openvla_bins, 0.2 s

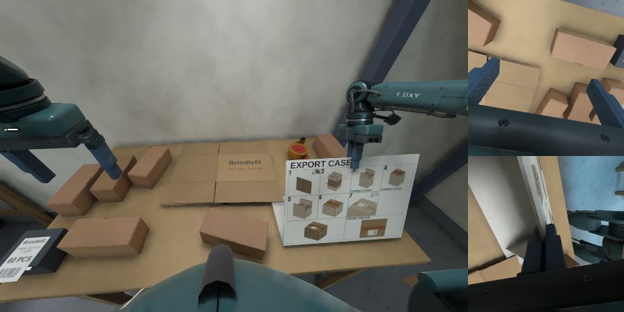R 368 26 482, 3 98 22, 5 22 -98, 3. L -280 31 283, 0 75 66, -100 5 -5, 110. Base. Head -4 41. Camera 599, 0 -75 -66

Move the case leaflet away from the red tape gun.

151 119 110 135 164 157 2 128 128 128 128 128 128 255 128 128 128 128 128
